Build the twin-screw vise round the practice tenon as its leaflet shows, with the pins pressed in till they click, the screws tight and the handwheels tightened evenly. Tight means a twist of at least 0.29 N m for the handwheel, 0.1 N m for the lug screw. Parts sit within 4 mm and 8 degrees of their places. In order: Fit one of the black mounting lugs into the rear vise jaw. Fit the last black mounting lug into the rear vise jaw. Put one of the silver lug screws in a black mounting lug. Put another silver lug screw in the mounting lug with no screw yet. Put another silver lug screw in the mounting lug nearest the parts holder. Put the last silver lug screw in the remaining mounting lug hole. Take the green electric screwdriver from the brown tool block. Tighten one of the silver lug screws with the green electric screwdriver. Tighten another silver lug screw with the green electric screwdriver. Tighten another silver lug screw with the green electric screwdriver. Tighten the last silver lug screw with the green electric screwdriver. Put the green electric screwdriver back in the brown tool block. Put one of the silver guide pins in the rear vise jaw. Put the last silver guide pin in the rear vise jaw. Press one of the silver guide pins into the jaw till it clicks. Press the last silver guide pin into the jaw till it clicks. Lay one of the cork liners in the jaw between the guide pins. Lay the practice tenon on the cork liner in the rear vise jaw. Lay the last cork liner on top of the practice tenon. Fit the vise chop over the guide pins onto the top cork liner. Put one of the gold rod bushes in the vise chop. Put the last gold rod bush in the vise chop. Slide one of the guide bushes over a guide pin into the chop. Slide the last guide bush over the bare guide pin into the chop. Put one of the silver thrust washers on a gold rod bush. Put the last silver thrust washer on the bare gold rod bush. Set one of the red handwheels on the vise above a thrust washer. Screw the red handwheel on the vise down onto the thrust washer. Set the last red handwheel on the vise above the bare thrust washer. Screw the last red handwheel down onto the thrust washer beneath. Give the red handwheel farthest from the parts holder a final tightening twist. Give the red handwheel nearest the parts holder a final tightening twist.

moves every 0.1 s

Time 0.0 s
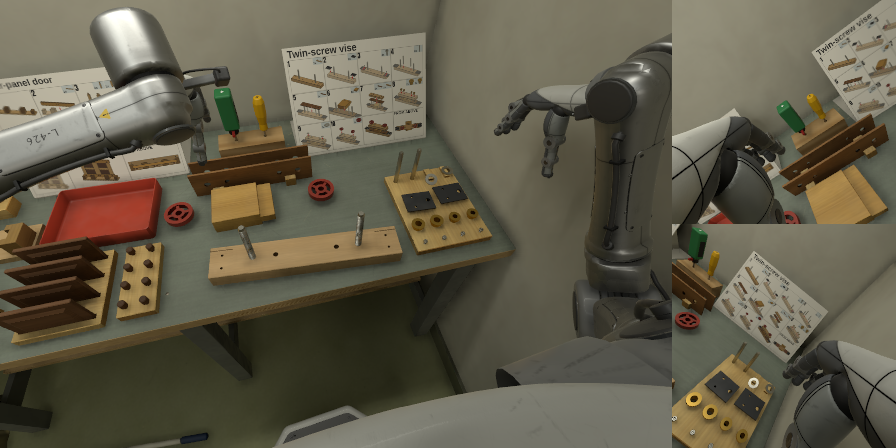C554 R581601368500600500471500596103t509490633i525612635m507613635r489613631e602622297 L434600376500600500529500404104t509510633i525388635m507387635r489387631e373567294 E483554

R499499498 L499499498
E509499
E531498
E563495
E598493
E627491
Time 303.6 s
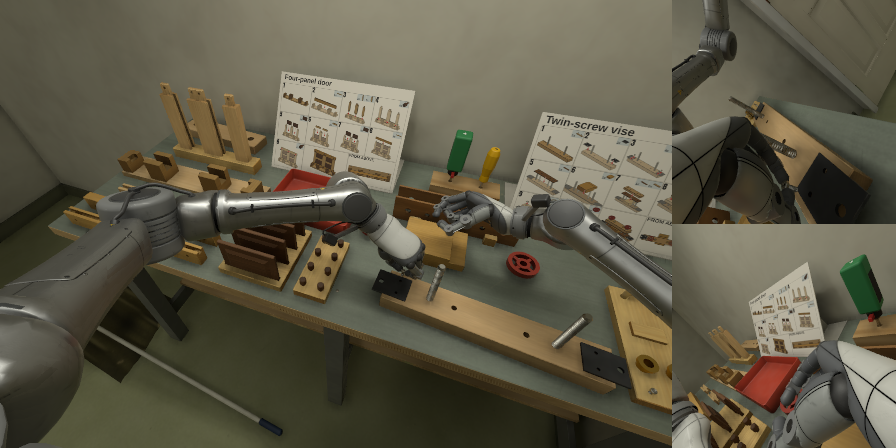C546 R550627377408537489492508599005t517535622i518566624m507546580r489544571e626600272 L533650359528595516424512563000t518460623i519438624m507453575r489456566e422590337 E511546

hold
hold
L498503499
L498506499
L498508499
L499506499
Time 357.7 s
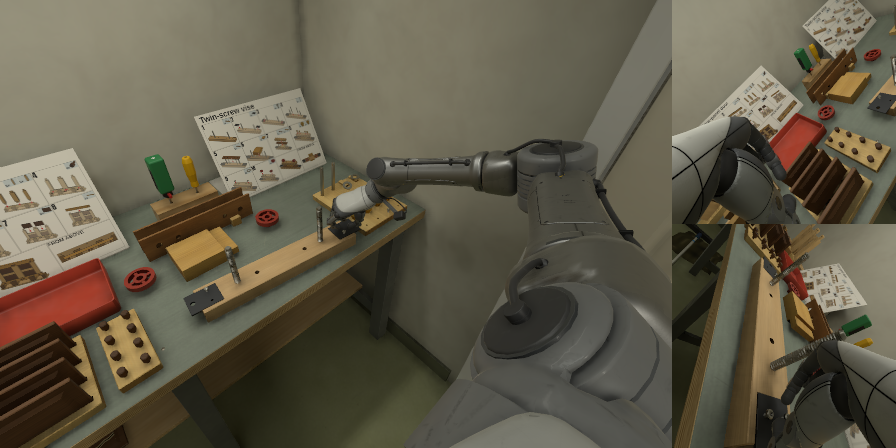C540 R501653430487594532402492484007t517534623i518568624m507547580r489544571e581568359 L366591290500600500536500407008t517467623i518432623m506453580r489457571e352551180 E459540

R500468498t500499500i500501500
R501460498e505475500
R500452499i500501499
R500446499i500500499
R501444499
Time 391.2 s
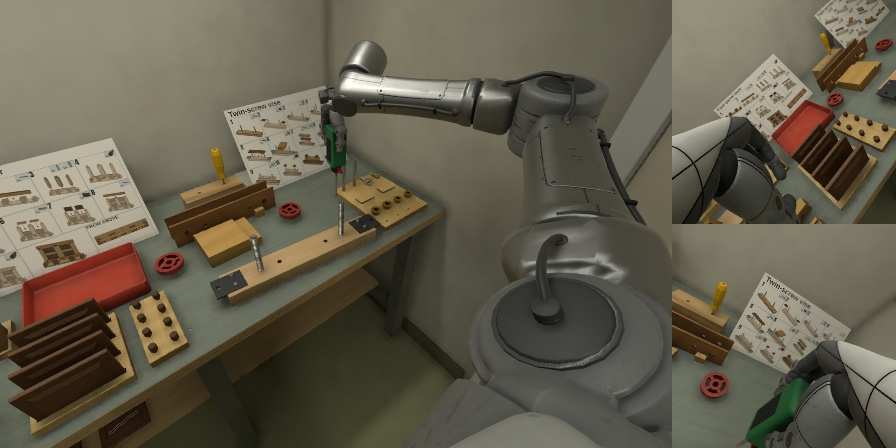C540 R494597445500600500458501591036t514523634i525575636m507576635r489575632e572547364 L365590290500600500536500407008t517467623i518432623m506453580r489457571e350551180 E459540

Rt502535488 B478497472
Rt502535488
Rt502535488i498480494
Rt502535488
Rt502535488
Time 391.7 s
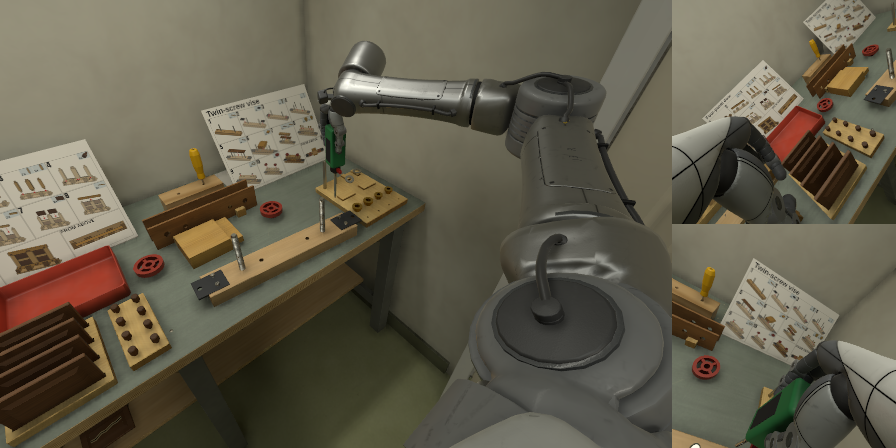C541 R494598445501600499458501591036t514523634i525575636m507576635r489575632e574547363 L366591290501600500536499407008t517467623i518432623m506453580r489457571e353551179 E459540

Rt502535488
Rt502535488
Rt502535488
Rt502535488r500494498
Rt502535488
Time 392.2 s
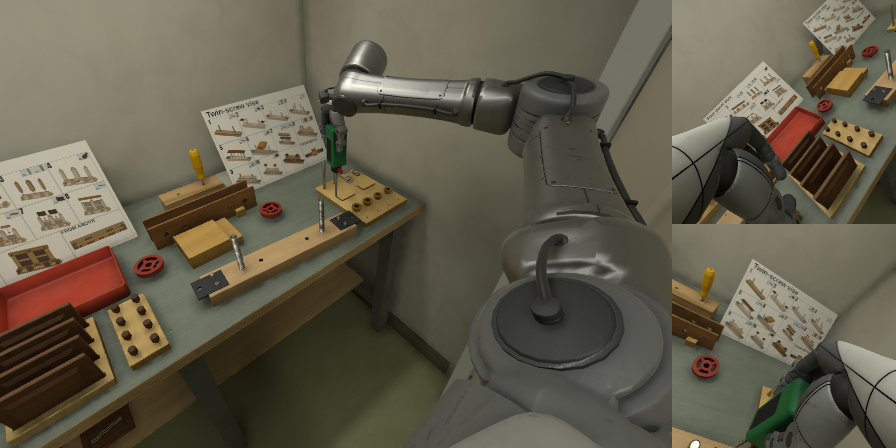C540 R494597445501600499458501591036t514523634i525575636m507576635r489575632e573547364 L366591290500600500536500407008t517467623i518432623m506453580r489457571e352551180 E459540

Rt502535488
Rt502535488r500495499
R502502497t502536488
R503510497t502536488
R503517497t502535488
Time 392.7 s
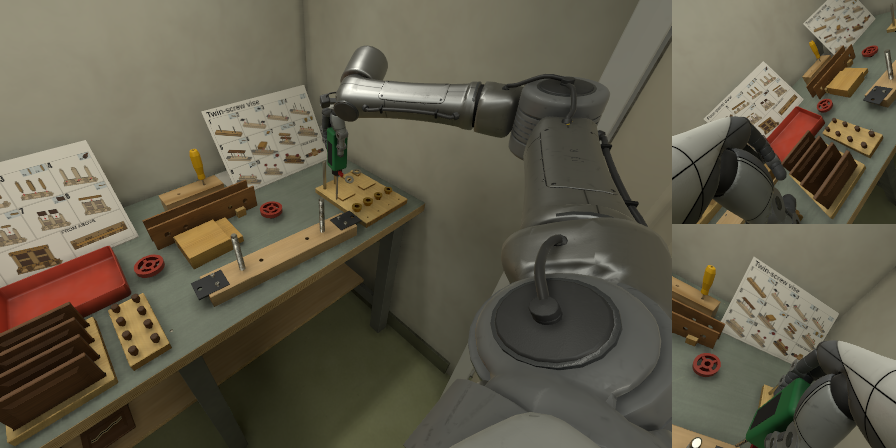C540 R495600445501600499458501591036t514523634i525575636m507576635r489575632e574547364 L366590290500600500536500407008t517467623i518432623m506453580r489457571e352551180 E459540

R503520498t502535488
R503517497501501501500t502535488
R503513497t502536488
R502506497t502536488
R501501498t502536488
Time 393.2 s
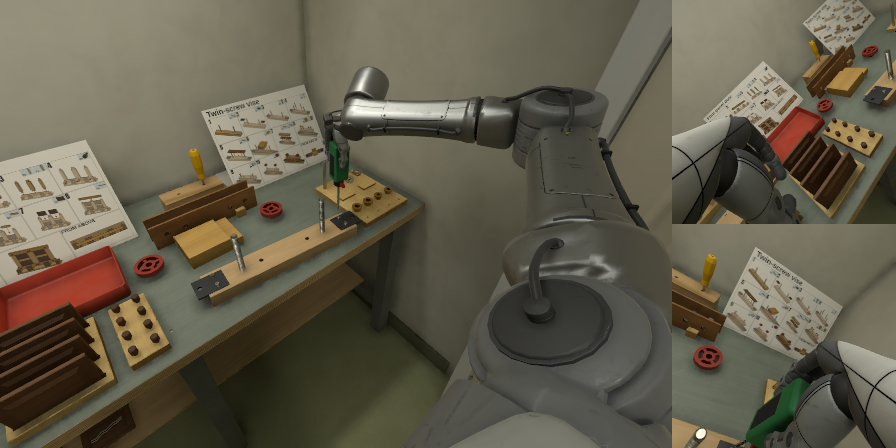C540 R496608445500600500459500591036t514523634i525575636m507576635r489575632e575551363 L366590290500600500536500407008t517467623i518432623m506453580r489457571e352551180 E459540

Rt502536488
Rt502536488
Rt502536488
R501501498t502536488
R502506497t502536488
R502509497t503536488
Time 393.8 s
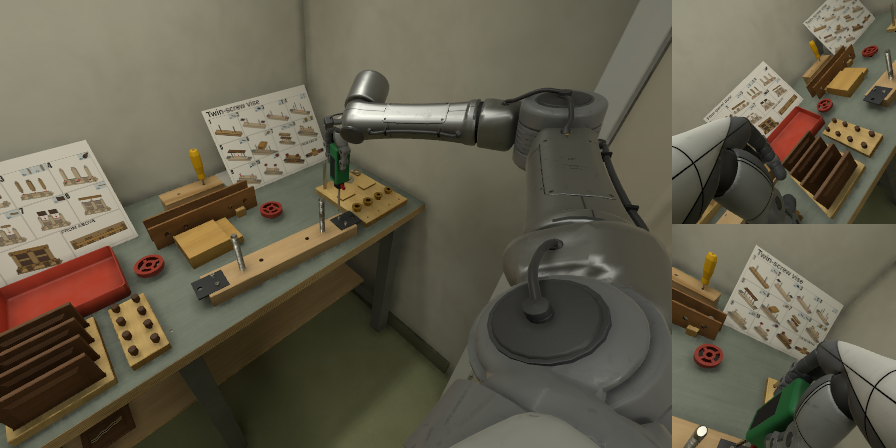C540 R497610444500600500459500591036t514523634i525575636m507576635r489575632e576551363 L366591290500600500536500407008t517467623i518432623m506453580r489457571e352551180 E459540

R501509498t503536488m499490497
R500507498t503536488
R500505498t503536488
R501502498t503535488
Rt503535488m499489496
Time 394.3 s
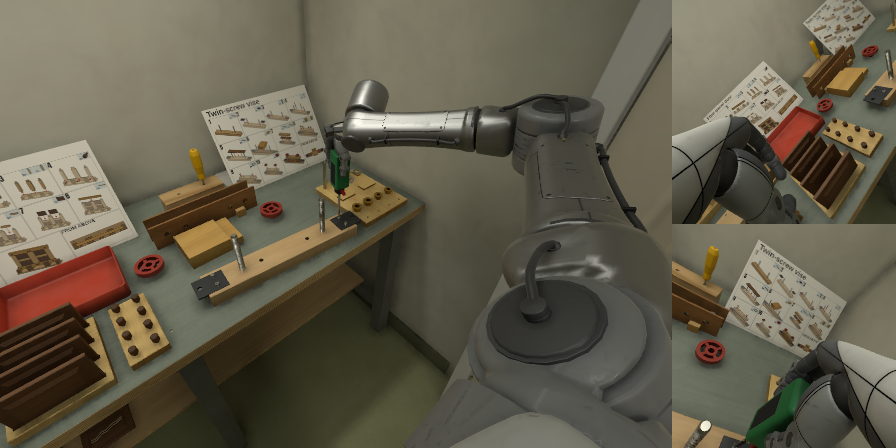C540 R497614444500600500459500591036t514523634i525575636m507576635r489575632e576553363 L366591290500600500536500407008t517467623i518432623m506453580r489457571e352551180 E459540

Rt503535488
Rt503536488
Rt502536488
R500499499t502536488
R500502498t502536488
R500504498t502536488
R500503498t502536488
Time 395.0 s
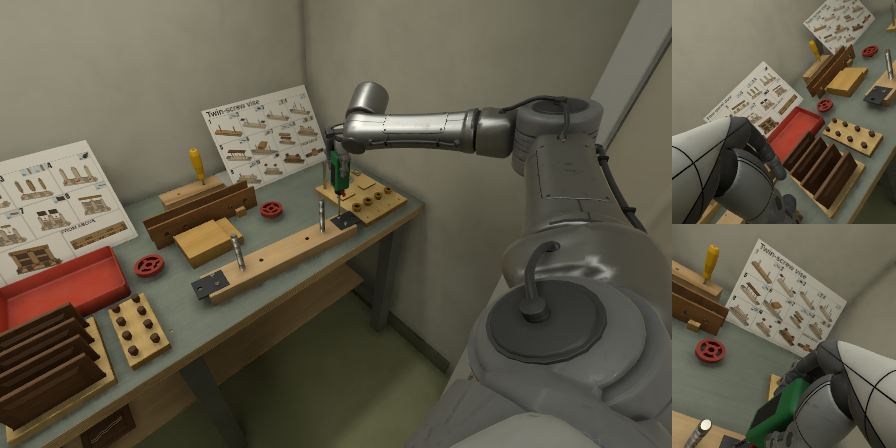C540 R497615444500600500459500591036t514523634i525575636m506576635r489575632e576554363 L366591290500600500536500407008t517467623i518432623m506453580r489457571e352551180 E459540

R500505499t502536488
R500506499t502536488m500490497
R500507499t502535488
R501507499t502535488
R501508499t502535488r501495499
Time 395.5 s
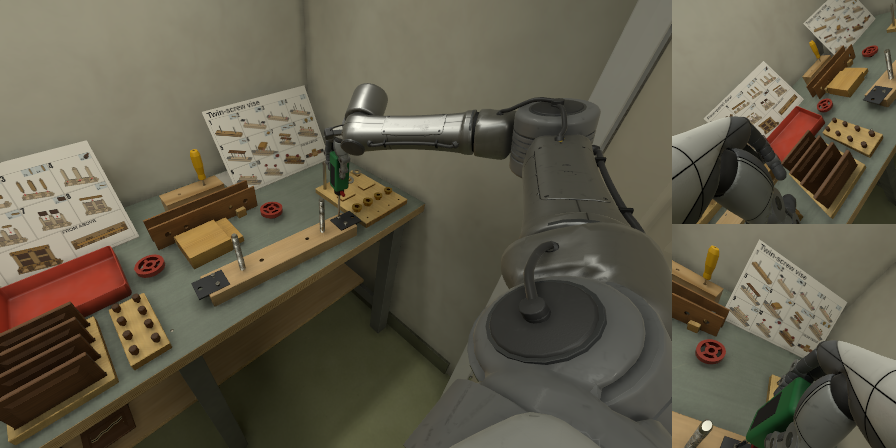C540 R497615445500600501458499591035t514523634i525575636m507576635r489575632e575554364 L366591290500600500536500407008t517467623i518432623m506453580r489457571e352552181 E459540

Rt502535488
Rt502535488
R502508499t502535488
Rt502535488
R502508499t502535488
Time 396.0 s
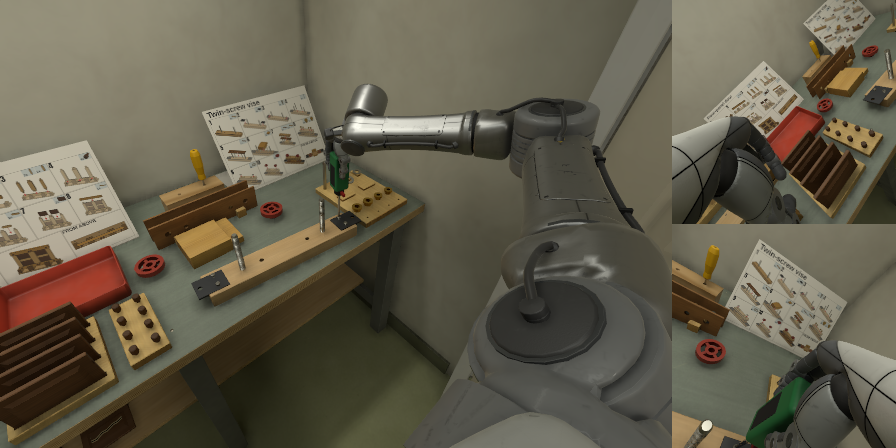C540 R497616445500600501458499591035t514523634i525575635m507576635r489575632e575555364 L366591291500600500536500407008t517467623i518432623m506453580r489457571e352552181 E459540

Rt502535488
Rt502535488
R501508499t502535488
R501509499t502535488
Rt502535488
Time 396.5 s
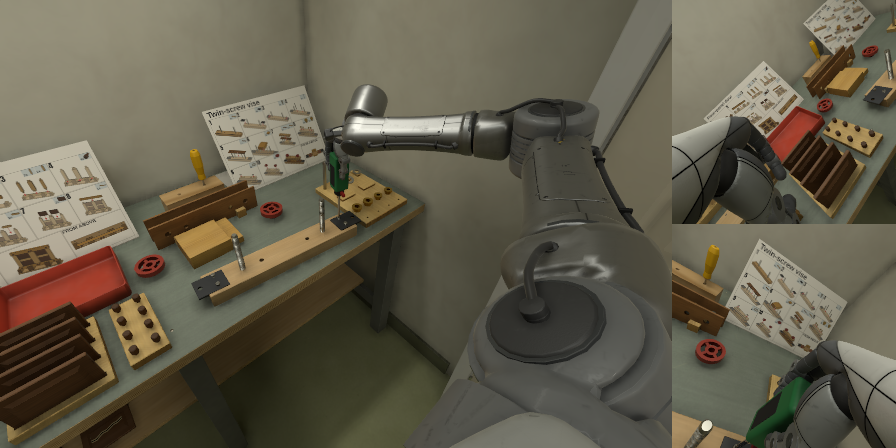C540 R496616445499600501458499591035t514523634i525575635m507576635r489575632e575555364 L366591291500600500536500407008t517467623i518432623m506453580r489457571e352552181 E459540

R502508498t502535488
Rt502535488
R502509499t502535488
Rt502535488
Rt502535488
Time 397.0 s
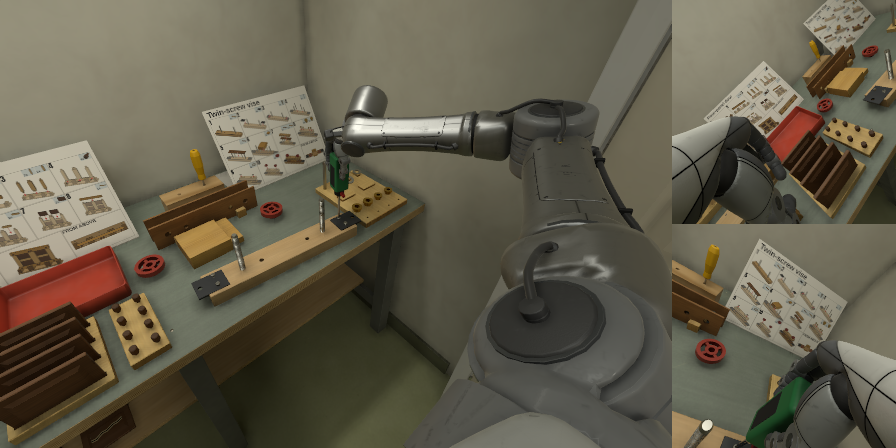C540 R497616445499600501458499591035t514523634i525575635m507576635r489575632e575555364 L366591291500600500536500407008t517467623i518432623m506453580r489457571e352552181 E459540

Rt502535488
Rt502535489
R502509499t502535489
Rt502535488
Rt502535488
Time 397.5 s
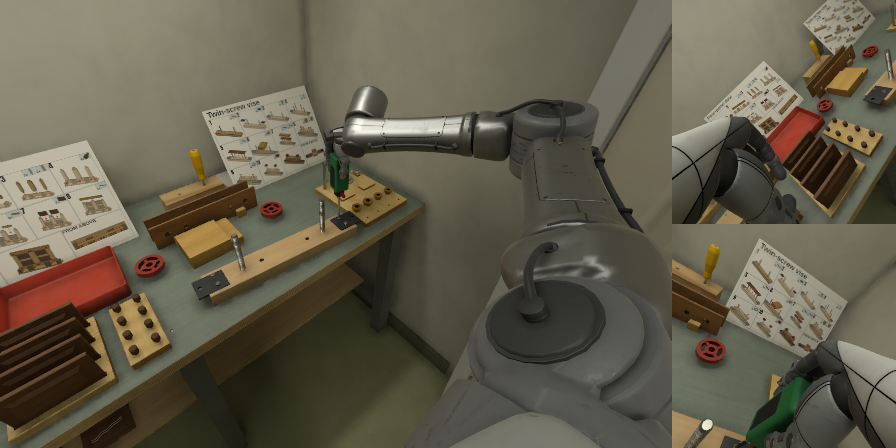C540 R497616445499600501458499591035t514523634i525575635m507576635r489575632e575555364 L366591291500600500536500407008t517467623i518432623m506453580r489457571e352552181 E459540

R501509499t502535488
Rt502535489
Rt502535488
R502509498t502535488
Rt502535488
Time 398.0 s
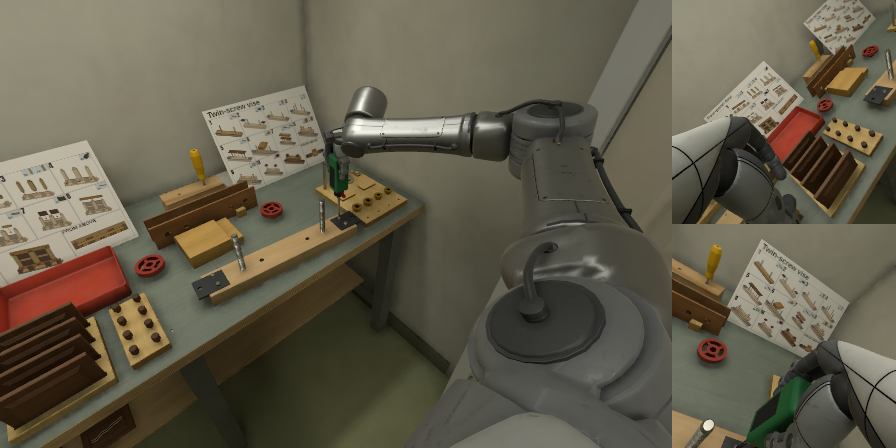C540 R496617445499600501457499590036t514524634i526574635m508577635r490576632e575555364 L366591291500600500536500407008t517467623i518432623m506453580r489457571e352551181 E459540

R503509499t502535488m498488496
R503510499t503535488
Rt503535488
R503510499t503535488
Rt503535488
R503511499t503535489
Rt503535489r500494498
Rt504535489m499489497r499494498
Rt504535489
Rt504535489r499495499
Rt504535489
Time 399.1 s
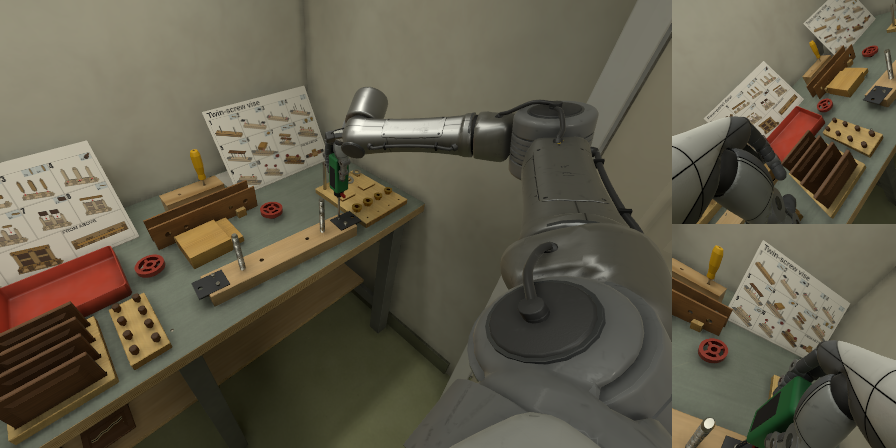C540 R496617445499600501457499590036t514523634i526574635m507577635r488575631e575555364 L366591291500600500536500407008t517467623i518432623m506453580r489457571e352552181 E459540

R503510499499500500500t504535489
R503510499499497500500t504535489
R503509499499495500500t503535489
R503508499499495499500t503535489i497480494
R503507500t503535489
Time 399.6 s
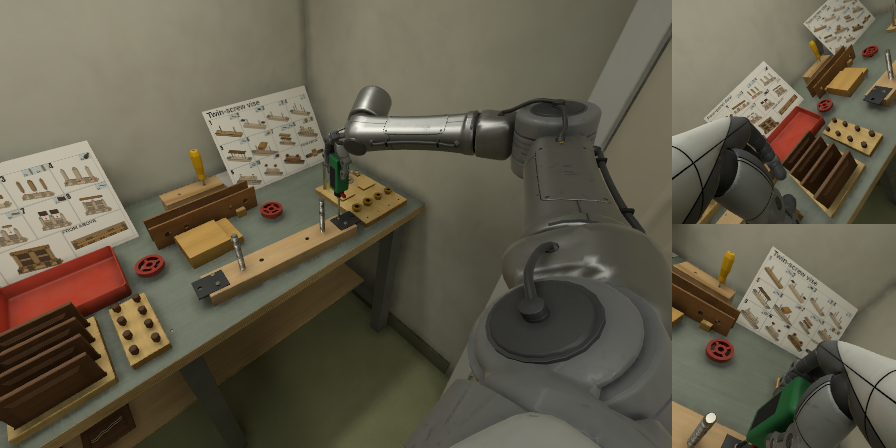C540 R497617445499600501450499586035t514523634i526575635m507576635r488574631e576555364 L366591291500600500536500407008t517467623i518432623m506453580r489457571e352552181 E459540

R502505500t503535489r501496499
R502503499500500500500t503535489
R502501498t503535489
R502498499t503535489
R501494499t503535489
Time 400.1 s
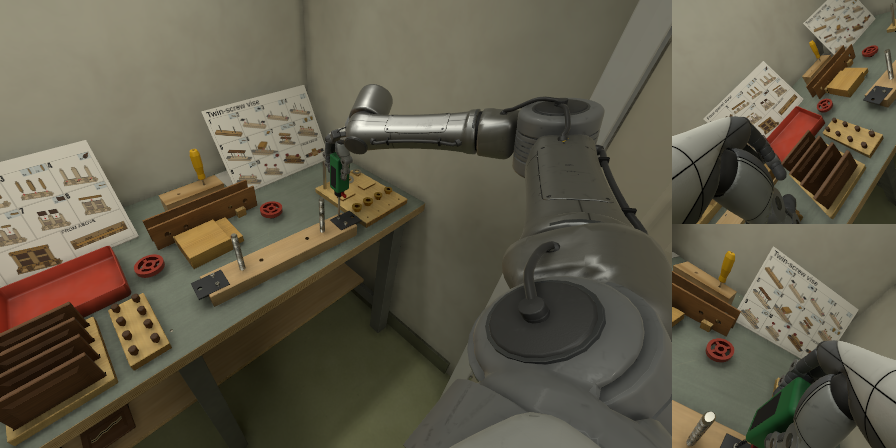C540 R497616444499600500450500586036t514523634i526575635m507576635r488574631e576554363 L366591290500600500536500407008t517467623i518432623m506453580r489457571e352551180 E459540

R501491499t503535489
R500488498t503535489
R500489498t503535489r500495499
Rt503535489
R500498498t503535488
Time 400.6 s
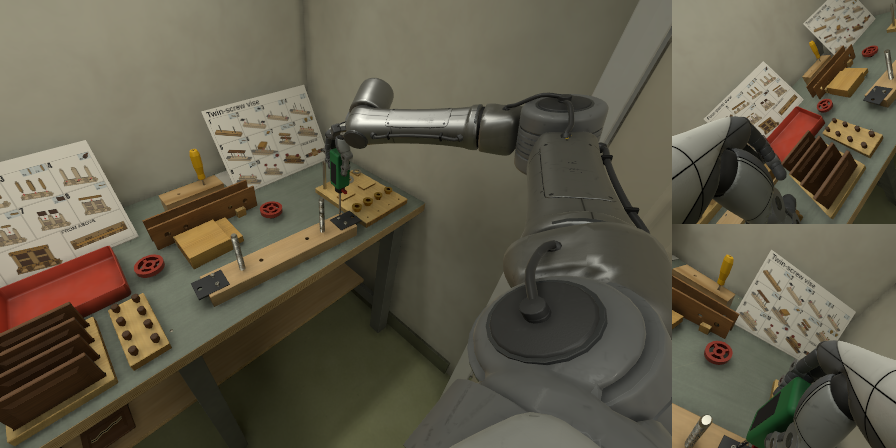C540 R497613445499600500450499586036t514523634i526575636m507576635r488574632e576553363 L366590290500600500536500407008t517467623i518432623m506453580r489457571e352551180 E459540

Rt503535488
Rt503535488
Rt503535488
Rt503535489
R501498498t503535489
Rt503535488
Rt503535488
Rt503535488
Rt503535488
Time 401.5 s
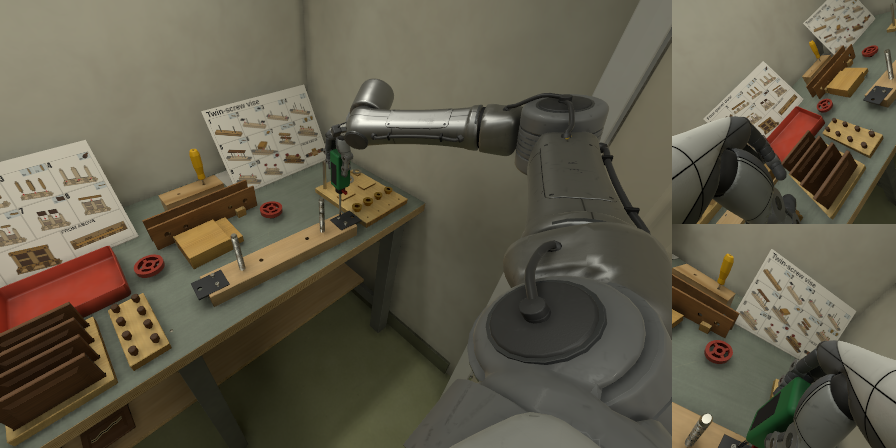C540 R497614444499600500450499586036t514523634i526575636m507576635r488574632e577553362 L366591290500600500536500407008t517467623i518432623m506453580r489457571e352551180 E459540

R499495497t503535488
R499488497500499500500t502535489
R499484496t502535489
R500486495501503500500t502535488
R502490494501508500500t502535488
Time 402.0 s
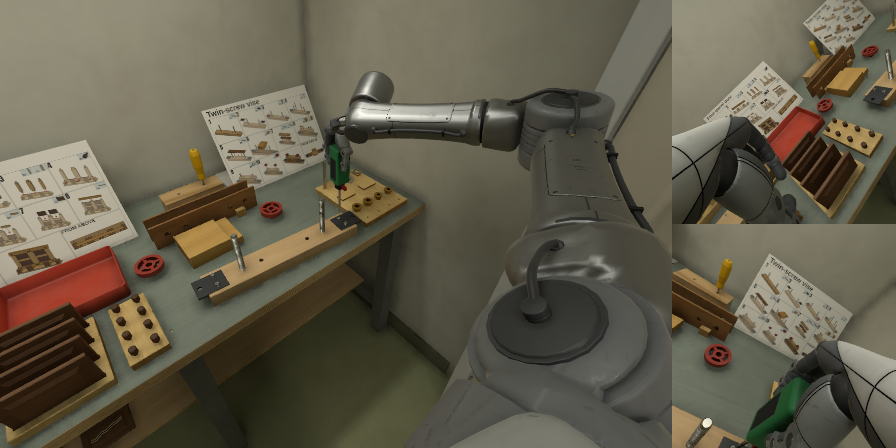C540 R497610443499600501452499588036t514523634i526575636m507576635r488574632e577551362 L366591290500600500536500407008t517467623i518432623m506453580r489457571e352551180 E459540

R505493493500513500500t502535488
R506495491499515500500t502535489
R506497491499515499500t502535489
R506497491500513499500t502535489
R505496492500511500500t502535488
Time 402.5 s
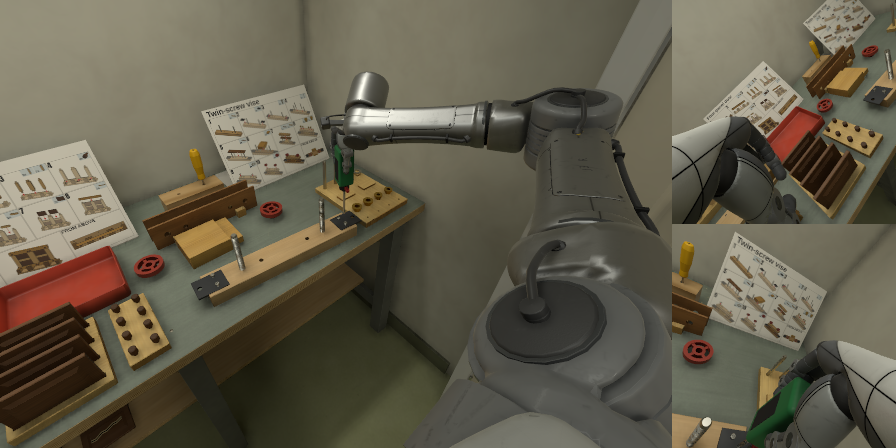C540 R500608440500600500474500597036t514523634i526575636m507576635r488574632e579550361 L366591290500600500536500407008t517467623i518432623m506453580r489457571e352551180 E459540

R504496493500510500500t502535488
R503496495500508500500t502535488
R502497496500506499500t502535489
Rt502535489
Rt502535489
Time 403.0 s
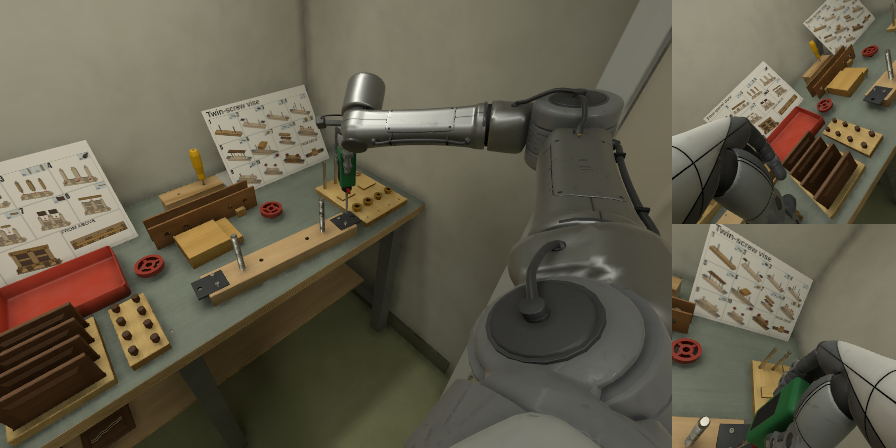C540 R501608438500600500485500599036t514523634i526575636m507576635r488574632e579550361 L366591290500600500536500407008t517467623i518432623m506453580r489457571e352551180 E459540

Rt502535488
Rt502535488
R500499498500500501500t502535489m500490497
R501504498499500501500t502535489
R501508498499500501500t501535489
R501509499499500501500t501535489
R501508499t501535489
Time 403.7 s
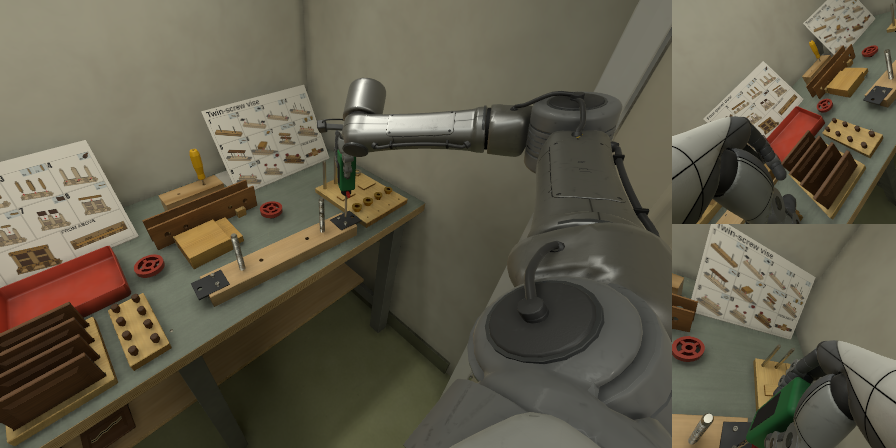C540 R501611438499600499485501599036t514523634i526575636m507576635r488574632e579552361 L366591290500600500536500407008t517467623i518432623m506453580r489457571e352551180 E459540

R501506498500500501500t501535488
R500504498t501535488
Rt501535488
Rt501535489
Rt501535489
Rt501535488
R500499498t501535488
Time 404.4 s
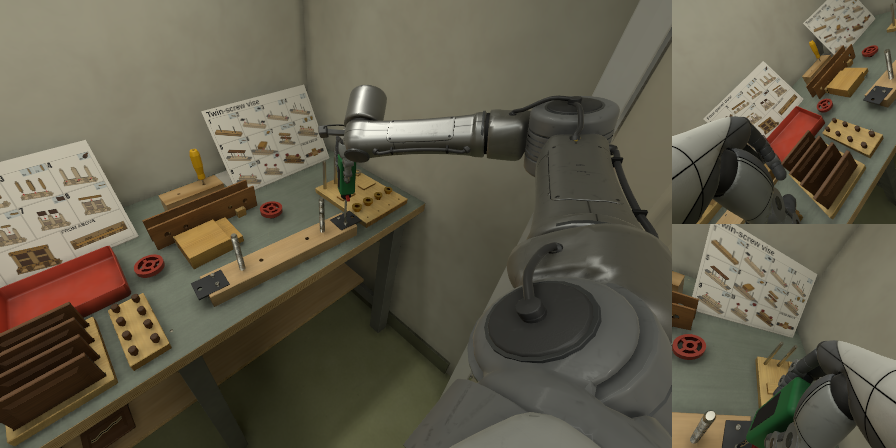C540 R501614438498600499485501599036t514523634i526575636m507576635r488574632e579553361 L366591290500600500536500407008t517467623i518432623m506453580r489457571e352551180 E459540

R500501498t501535488
R500504498t501535488
R500505498t501535488
R501506498t501535489
R501507498t501535489
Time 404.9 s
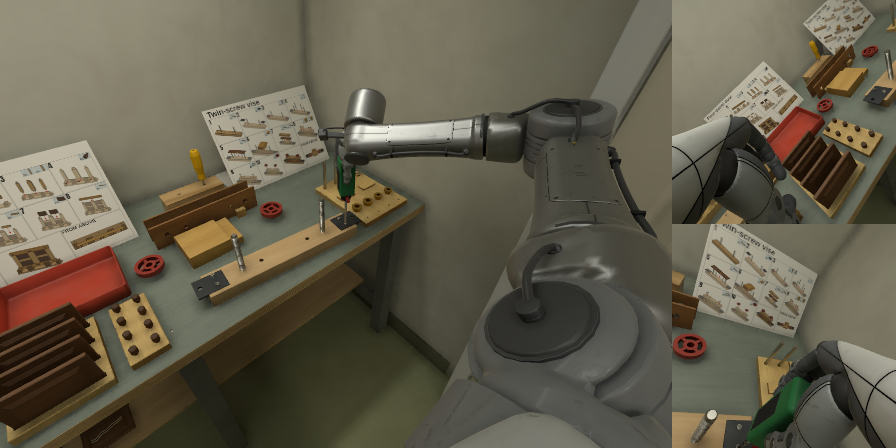C540 R501615439498600499485500599036t514524634i526575636m507576635r488574631e579554362 L366591290500600500536500407008t517467623i518432623m506453580r489457571e352551180 E459540

R501508499t501535488
Rt501535488
R501508499t501535488
Rt501535489
R501509498t501535489
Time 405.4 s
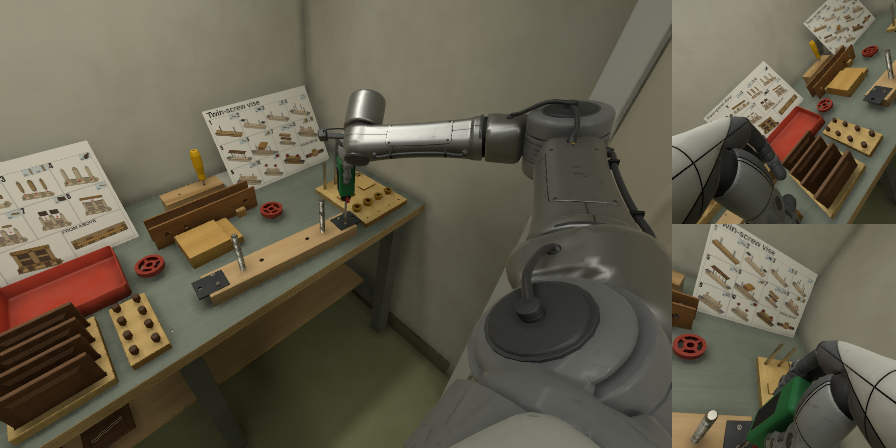C540 R501615439498600499485500599035t514524634i526575636m507576635r488574631e579554362 L366591291500600500536500407008t517467623i518432623m506453580r489457571e352552181 E459540

Rt501535489
Rt501535489
Rt501535488
R502509499t501535488
Rt501535488
